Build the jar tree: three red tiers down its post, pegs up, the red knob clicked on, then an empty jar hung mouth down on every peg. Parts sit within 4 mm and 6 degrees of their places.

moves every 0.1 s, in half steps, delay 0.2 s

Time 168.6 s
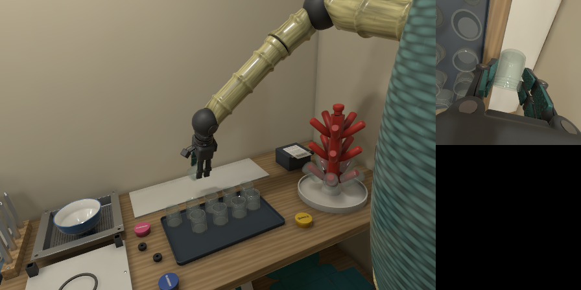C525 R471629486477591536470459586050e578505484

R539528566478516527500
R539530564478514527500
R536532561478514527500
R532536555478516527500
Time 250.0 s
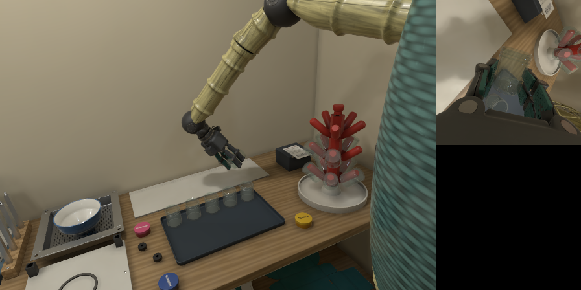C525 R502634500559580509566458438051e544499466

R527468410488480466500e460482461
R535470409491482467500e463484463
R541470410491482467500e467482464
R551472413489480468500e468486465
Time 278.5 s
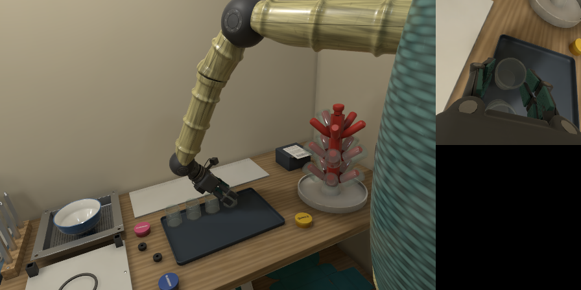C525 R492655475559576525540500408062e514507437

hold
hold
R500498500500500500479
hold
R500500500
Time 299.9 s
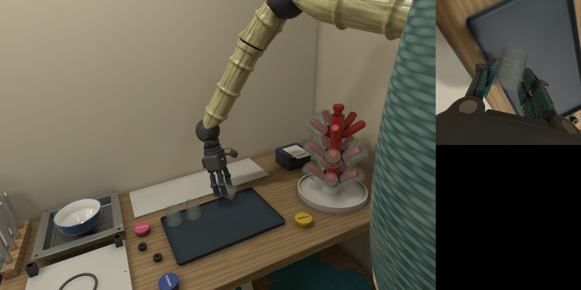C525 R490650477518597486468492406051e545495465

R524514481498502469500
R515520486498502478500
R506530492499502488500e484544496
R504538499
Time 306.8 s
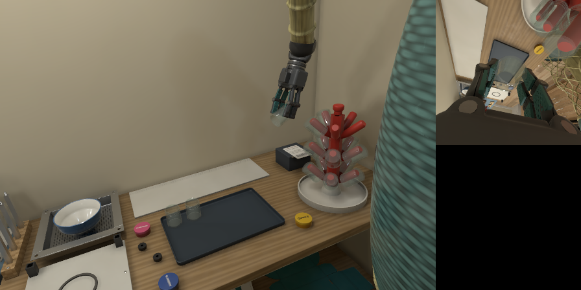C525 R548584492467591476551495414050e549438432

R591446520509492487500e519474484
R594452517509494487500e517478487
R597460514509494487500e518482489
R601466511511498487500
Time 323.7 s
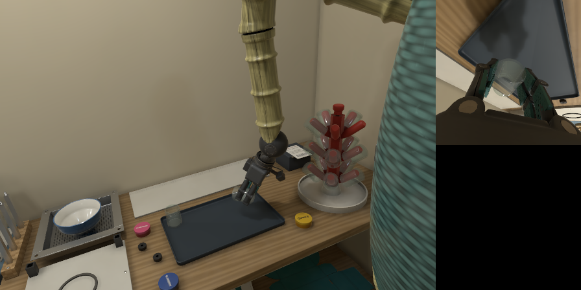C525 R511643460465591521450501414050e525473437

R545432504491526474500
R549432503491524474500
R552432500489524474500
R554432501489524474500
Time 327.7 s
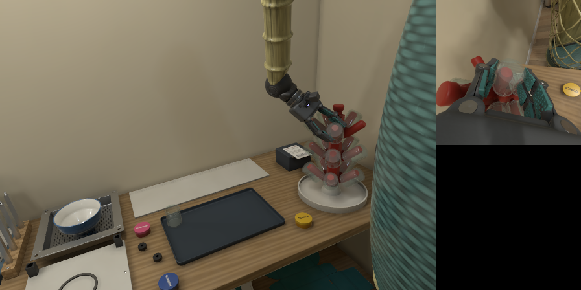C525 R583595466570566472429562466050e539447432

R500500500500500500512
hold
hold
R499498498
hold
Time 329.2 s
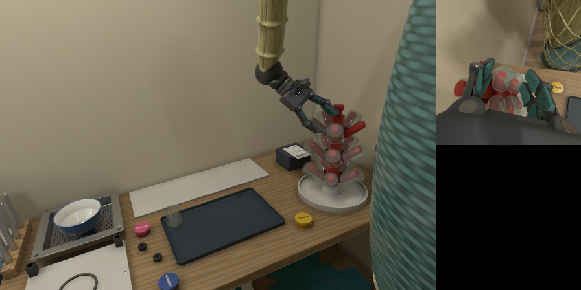C525 R572583462567567468426558467062e543438425

R395500502481526520500
R393508503481524520500
R393516503481524520500
R395522504483524519500
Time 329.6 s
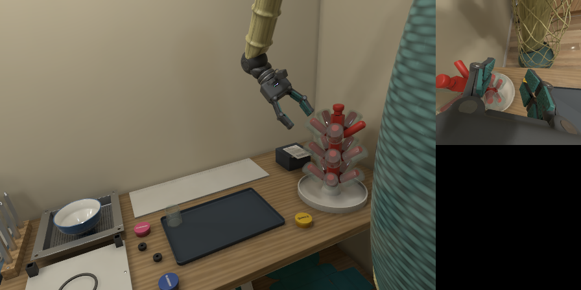C525 R551579462549570449413542474062e553437435

R397526504482524517500
R397530502482526517500
R396534500484526517500
R400538499484524517500
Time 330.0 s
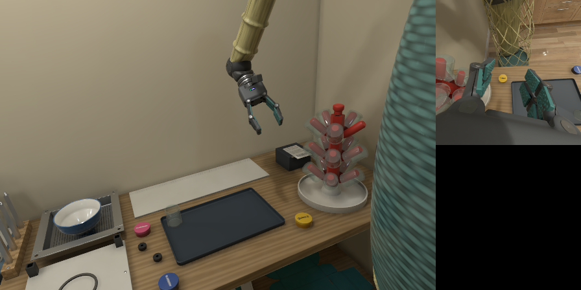C525 R528583463530568433405527485062e555447446

R402540500483524515500
R402544500483524515500
R403548496485524514500
R405550493485526513500
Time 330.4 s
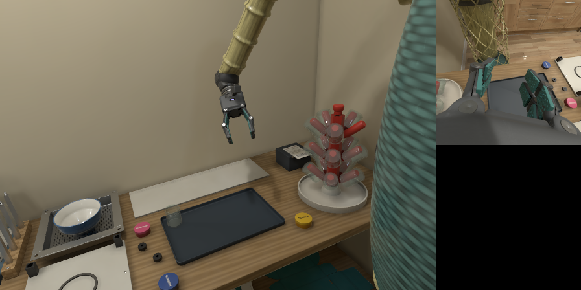C525 R508590463512562422401516497062e554461457

R407552493485526513500
R409556494487526512500
R410558492489526511500
R412562489489526511500
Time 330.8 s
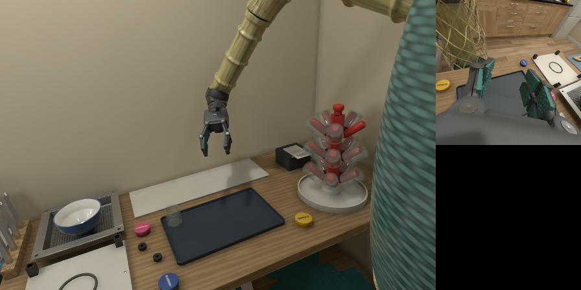C525 R487599462493552415401508513062e551479464

R413564487488526510500
R418566488490526507500
R421570485491528507500
R424574482493528506500
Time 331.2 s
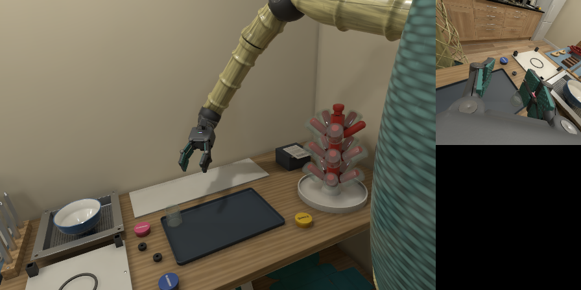C525 R467612460474543413404502530062e547498468

R435574483495528505500
R448570483497528503500
R468552490499524502500
R486530496500516500500
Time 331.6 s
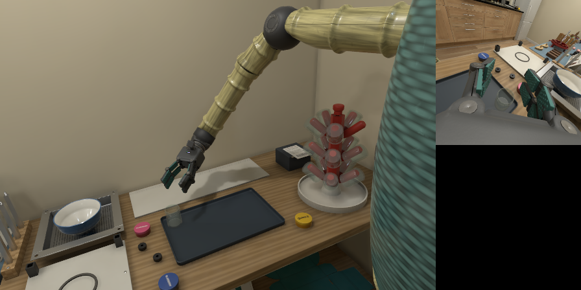C525 R449629456454535418413500549062e544516468

R498514499500510500500e501502502
Re498500501
hold
hold
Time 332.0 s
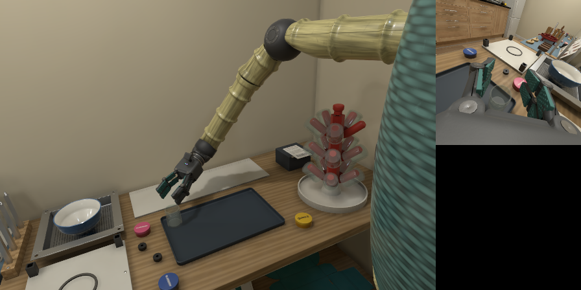C525 R444636455445534424419500558062e544522468

hold
hold
R499514498
R498530499
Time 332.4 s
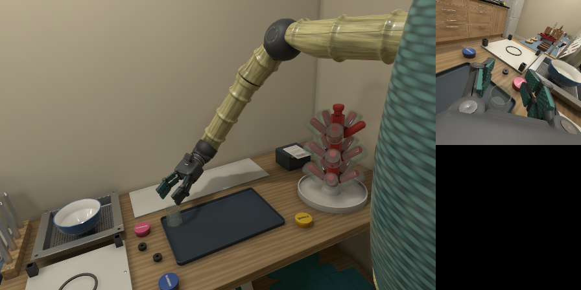C525 R444636455444534424420500559062e544522468

R498550499
R500564500
R502568499
R500556500
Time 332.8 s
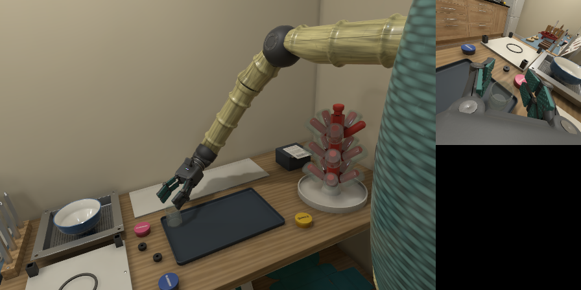C525 R444643455444534424419500559062e543528467

R500538500
R499522498
R499508498
hold
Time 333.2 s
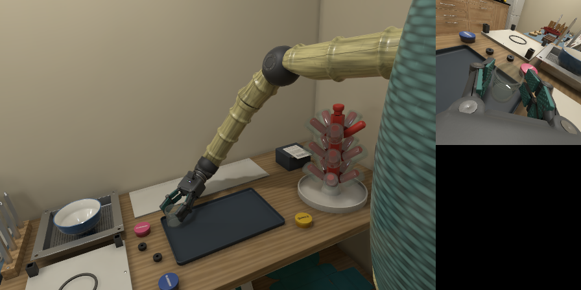C525 R444655455444534424419500559062e542541465

R500500500
hold
R500500500500500500479
hold
hold
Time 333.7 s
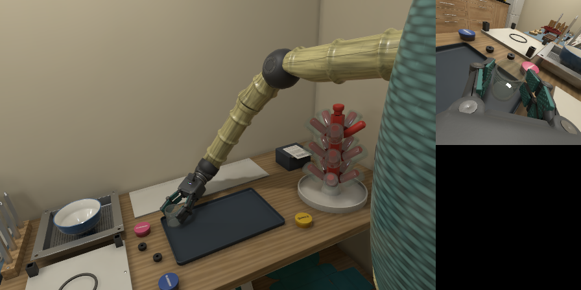C525 R444656455444534424420500559062e542542465

hold
hold
hold
R499486498
R500470500502500499500
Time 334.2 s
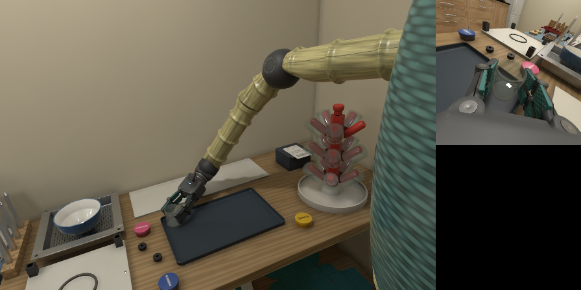C525 R444656455444534424420500559051e542542465

R502452506505504495500
R505442511509508487500
R514444527514512482500
R523452545516516477500e503396503
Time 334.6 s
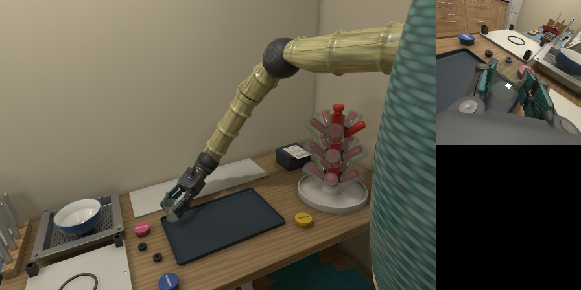C525 R444651455443536426421500561051e543534466

R528460557515518473500e501402496
R532466562517520472500e497406488
R534470563517520472500
R535474565517520472500
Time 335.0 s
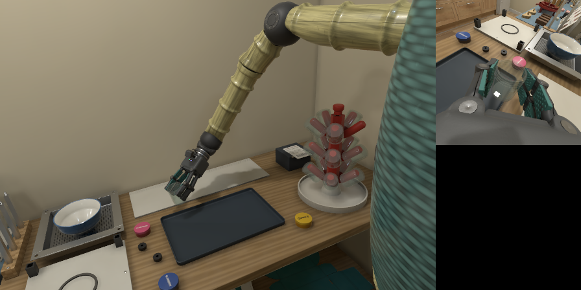C525 R450639466443555440431507572051e544512468

R537478566515520473500
R539482566515520471500
R539486566515520471500
R540490562515520471500
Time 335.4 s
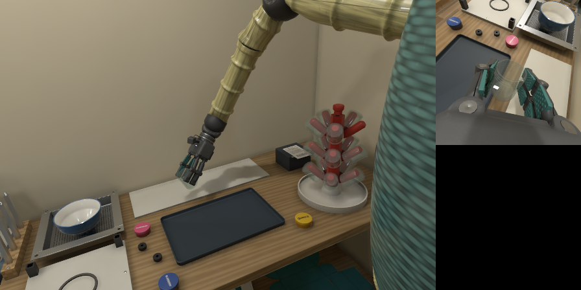C525 R458634480448573456445510583051e543495464

R541496559512520470500
R541498559512520470500
R541504557512520470500
R540506555512520470500
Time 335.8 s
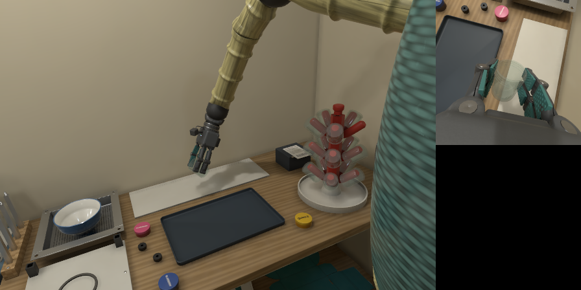C525 R467632494460587471461512591051e537486456

R539510551512518470500
R539512551512518468500
R540518547510520468500
R537520544510520468500
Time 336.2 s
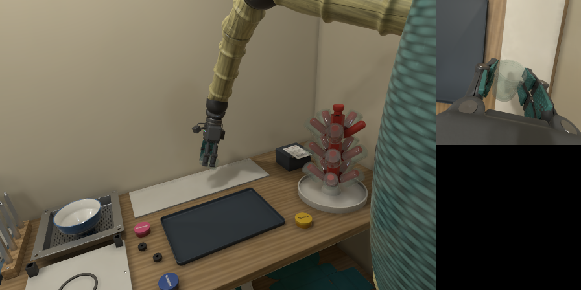C525 R476633507477596484478511597051e528486447

R538526539509518466500
R535528536507516467500
R531534531507516467500
R530540527507516467500
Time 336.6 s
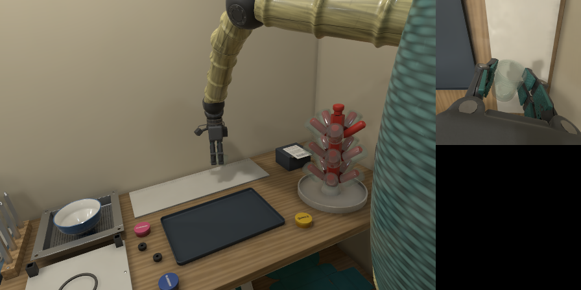C525 R485638517499600492495508600051e518497439

R527546522507514467500
R521548515506512469500
R512548507503510474500
R507548502503506481500
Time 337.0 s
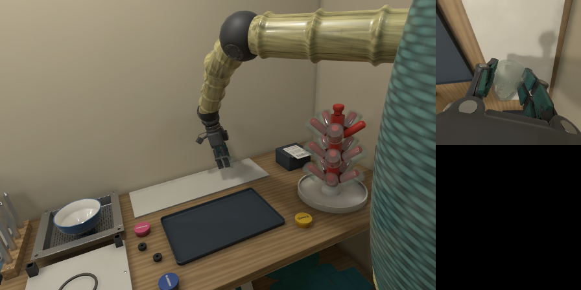C525 R492646523523597495508503600051e513515436

R504546501
R502540499501500498500
R499526498
R499516496
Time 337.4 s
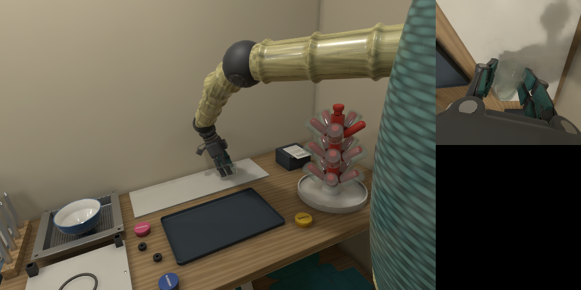C525 R493656524534594496512500599051e513531436

R498506499500500500500
hold
hold
R500502500500500500515
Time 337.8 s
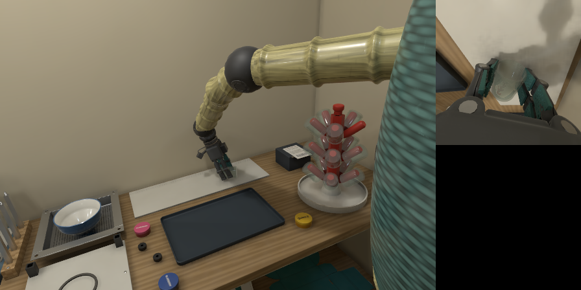C525 R493659524534594496512500599051e514535437

hold
hold
hold
hold
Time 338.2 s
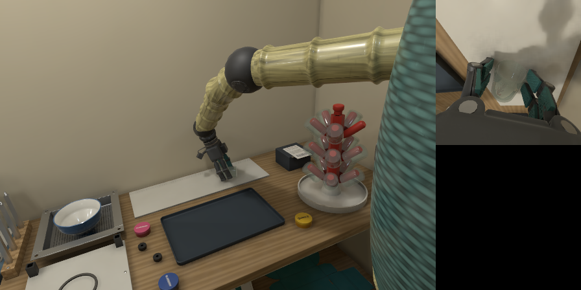C525 R493660524534594496512500599066e514535437

R501498498501500504500e495492495
R503496497501500510500e492480492
R504494499502500520500
R508496500503500526500
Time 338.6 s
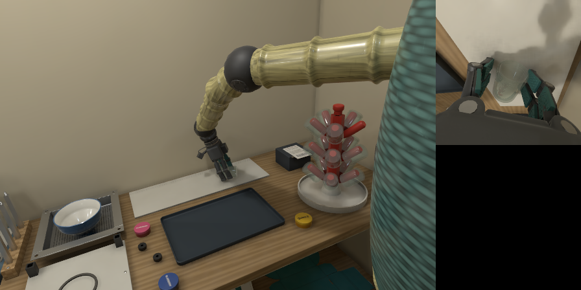C525 R493660524532595496512500599066e514535437

R511498501505500532500
R510498499506500536500
R510496499504500536500
R510496497504500536500
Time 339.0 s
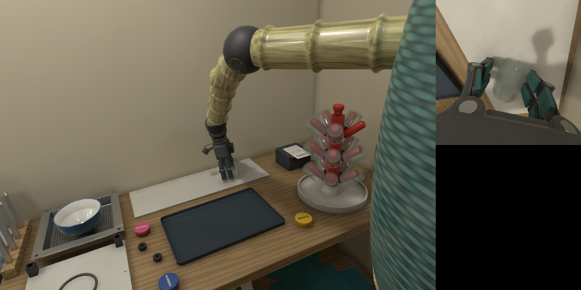C525 R495659524511599499512500599066e514523438

R510498499504500536500
R510498499504500536500
R510498499504500536500e601458588
R510498497504500536500e606472583
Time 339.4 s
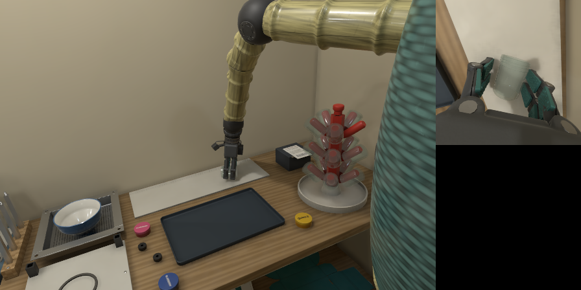C525 R497659523483599502512500599066e525507450

R508500498503500534500e614486580
R508500500502500531500e615500576
R507498502500500523500e595504557
R504500501500500515500
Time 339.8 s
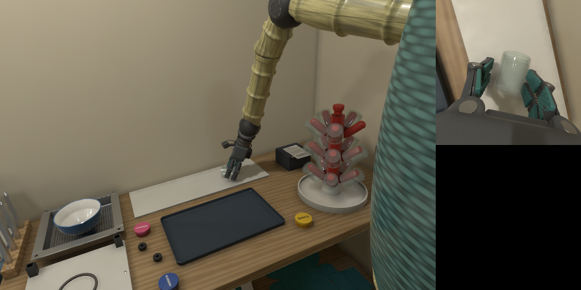C525 R499659523459591506513499599066e548500468

R502500499500500508500
hold
hold
R500500500500500500475
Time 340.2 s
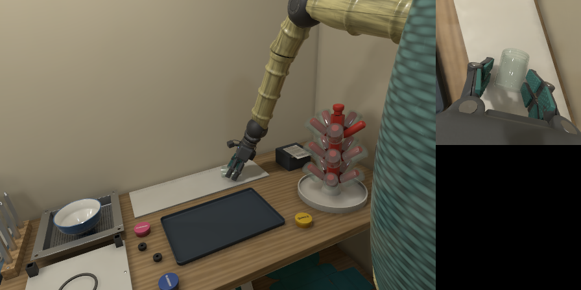C525 R499659523450586506513500599066e563501477

hold
hold
hold
hold
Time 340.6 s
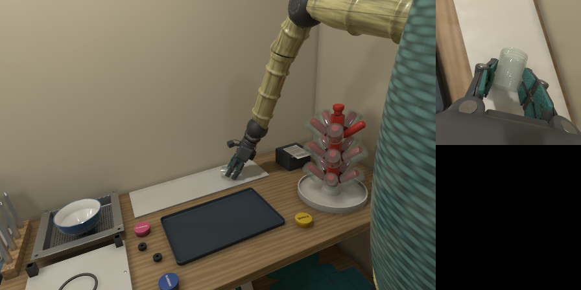C525 R499659523450586506513500599051e563502477

hold
R500486500
R502468499
R503442497498500499500
R507420494497500497500e474424468
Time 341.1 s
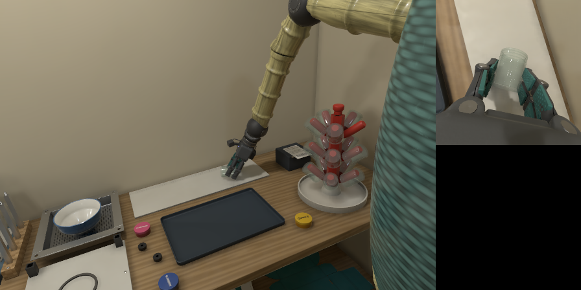C525 R500658523450586506513500599051e564501477

R516402491495502495500
R528398488492504494500
R536400486492504494500
R539402485494504493500
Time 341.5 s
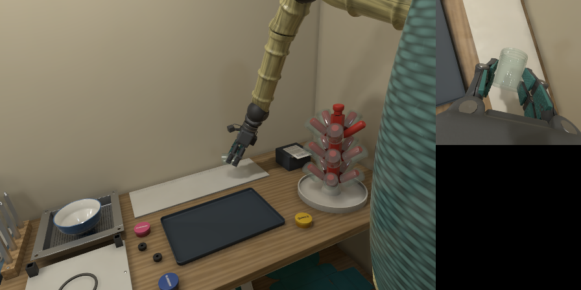C525 R502639522452588504514503599051e561485472

R543404482494504493500e490412449
R546406479492502494500e489418447
R547408476492504494500e493422446
R552410477492504494500
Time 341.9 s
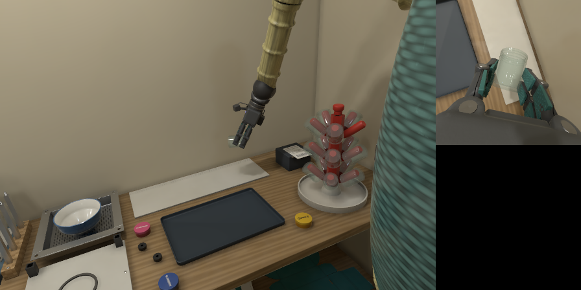C525 R511618519456590502517507598051e560464462

R556412476492504494500
R558414476492506492500
R559416473492506492500
R560416471492506492500
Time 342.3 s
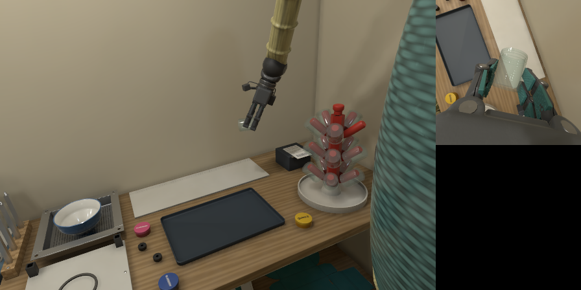C525 R523598514459591498521511597051e562447451

R564420468492506492500e500444440
R568424467492506492500e500448440
R569428466490508493500e502452441
R573432465489510491500
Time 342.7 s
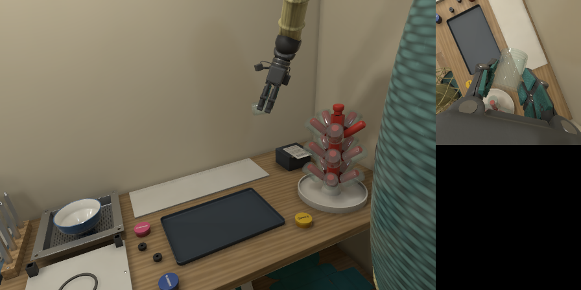C525 R537580507464593495527515595051e563433438

R577436462489510491500
R580440459489510491500
R583448456489510489500
R585454455489512489500
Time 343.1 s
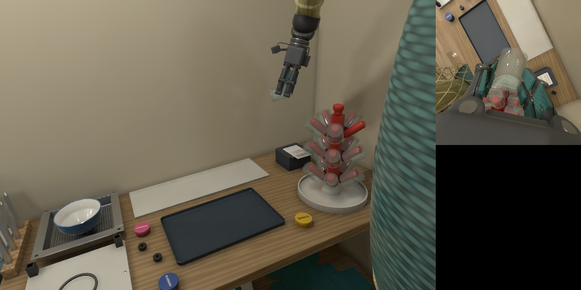C525 R554566499469595491535520591051e565422426

R587464453487514489500
R589472448486514487500
R593484447486514487500e494492479
R591494448486516487500
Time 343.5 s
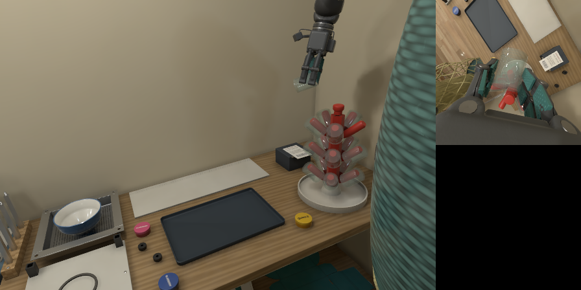C525 R573557489475596485546525585051e568416416

R589506446484518488500
R586518445484518486500
R586534445484518486500
R581544446484520486500
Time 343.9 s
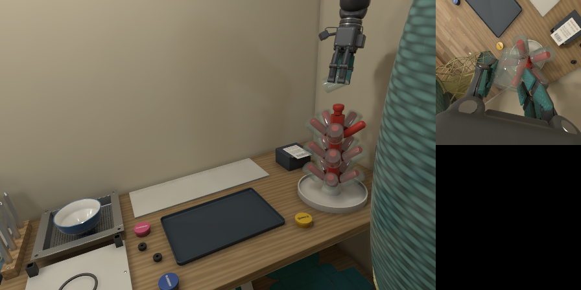C525 R593556477481596478558529576051e568414414

R575556448484522486500
R566564453484522486500
R554566462484522486500
R541562470484520486500
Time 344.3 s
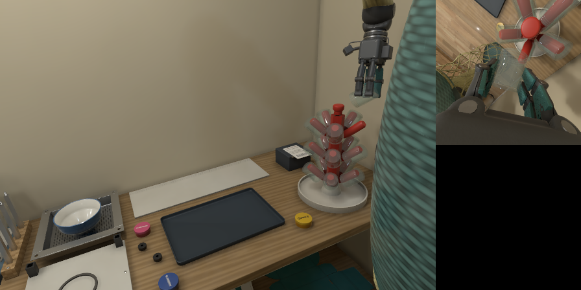C525 R610567466485594469572531562051e569419423

R522540481487516489500
R508518492492510494500
R501504498
R499500498500502500500
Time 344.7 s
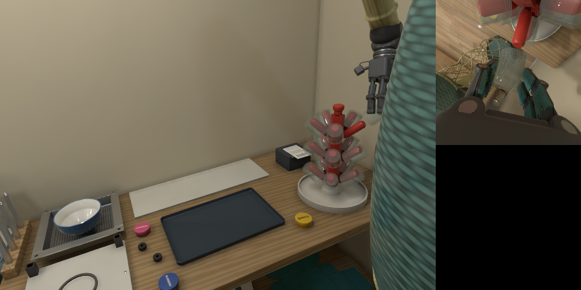C525 R617578461488591461582531547051e567429436

hold
hold
R493506504
R488514508
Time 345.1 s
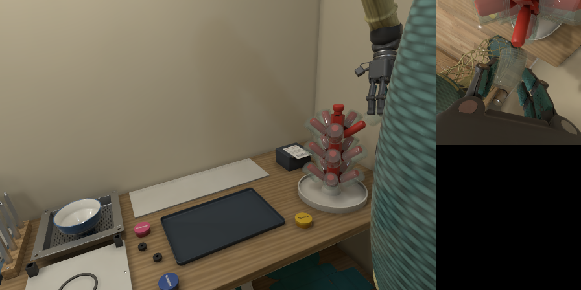C525 R617579461488591460583531546051e566431438

R478526517
R472538526
R471542529500498500500
R472540525
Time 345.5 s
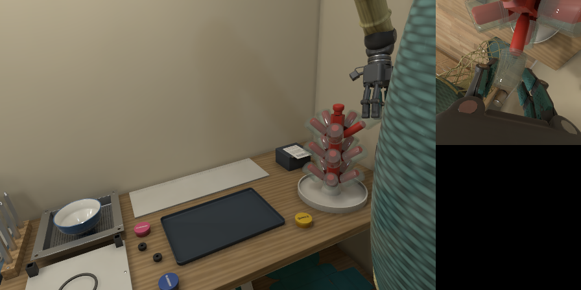C525 R614583463488591460583531546051e565433440

R478534517
R488528510
R493518506
R495510505
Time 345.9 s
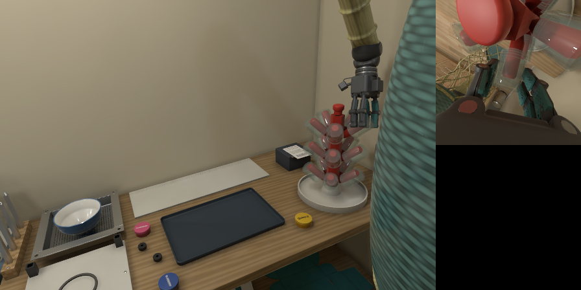C525 R608592468489591460583531547051e563440445

hold
R499500498
hold
hold
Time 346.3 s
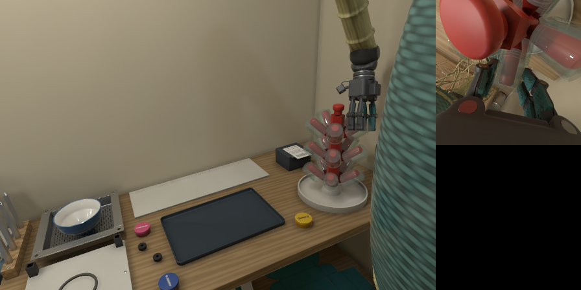C525 R608594470489591460583531547051e563442447

R500500500500500500511
hold
hold
hold
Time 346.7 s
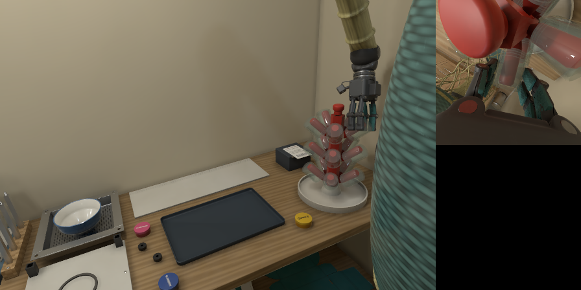C525 R608594469489591460583531547059e563442448

hold
hold
R502490499
R508478498
R515460496
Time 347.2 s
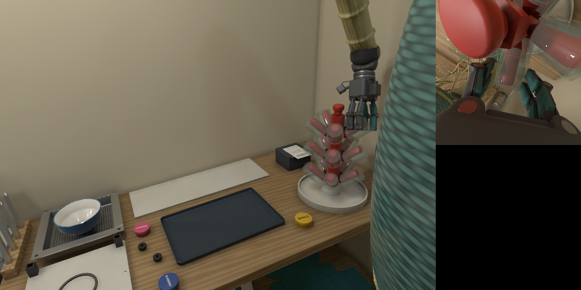C525 R608594469489591460583531547062e563442448

R521442494
R528428494e500464463
R531422493498500501540
R529426494498500501540
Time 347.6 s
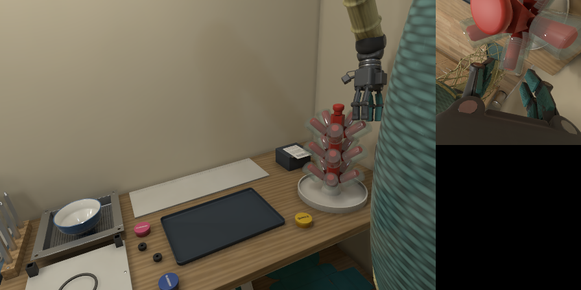C525 R612584469488591460583531547062e564437443

R526436495499500498540
R518456497499500498540
R508474498498500501540
R504488499498500501540
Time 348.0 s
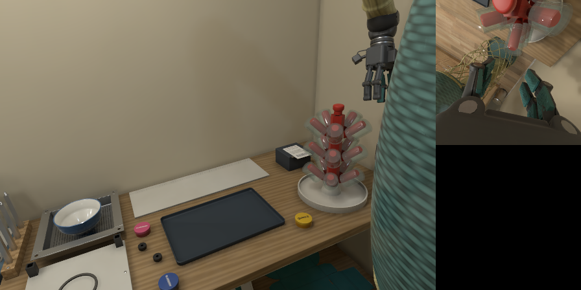C525 R618569468488591461583531547064e565429434

R502496499500500500518
hold
hold
hold
